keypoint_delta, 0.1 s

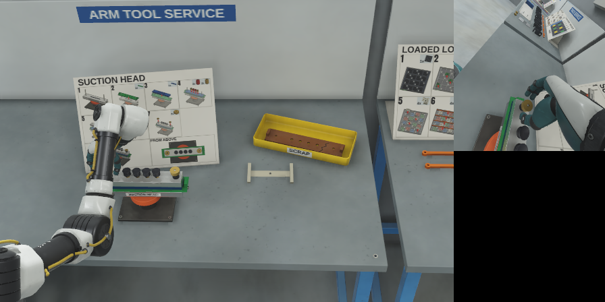R -397 1225 1181, 0 100 0, -95 0 30, 38, tips 15 20 124, 24 73 125, 6 74 125, -10 40 66, -22 39 59. Base. Camera 1379, -3 70 71, 100 5 0

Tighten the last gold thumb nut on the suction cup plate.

R502500500495499500503499498t500500500i500500500m500500500r500500499l500500500 B500500500
